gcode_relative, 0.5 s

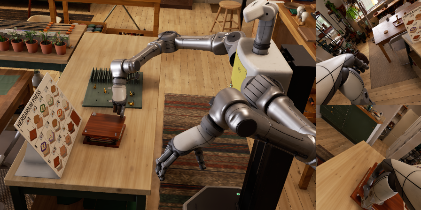R 625 -85 80, 0 0 -100, -2 100 0, 4, tips 17 37 122, 19 66 124, 7 47 71, -11 45 63. L 403 615 408, 0 -1 -100, -97 -26 0, 104, tips 9 10 133, 25 -112 135, 6 -113 135, -11 -113 131. Base. Camera 507 1358 1107, -3 -83 -55, -100 0 6

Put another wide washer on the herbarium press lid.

T1 G91 G1 X-0.5 Y-0.4 Z-10.9 A0.0 B0.0 C0.0 S0.0
T1 M100 (middle) 0.0 0.0 2.1
T1 M100 (ring) 0.0 -0.5 1.0
